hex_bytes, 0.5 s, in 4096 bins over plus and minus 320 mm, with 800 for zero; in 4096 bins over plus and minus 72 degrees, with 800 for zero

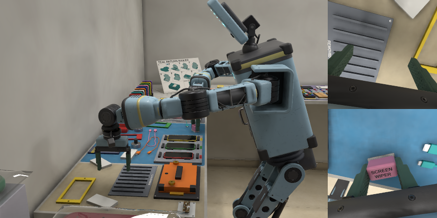R 167 613 1796, 0 100 0, -38 0 93, 45. L -201 549 1159, -1 100 0, -99 -1 11, 101. Base. Camera 1486, -1 27 96, 100 2 0

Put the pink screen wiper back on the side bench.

8008008028058028086A2800800800800800800148800800800
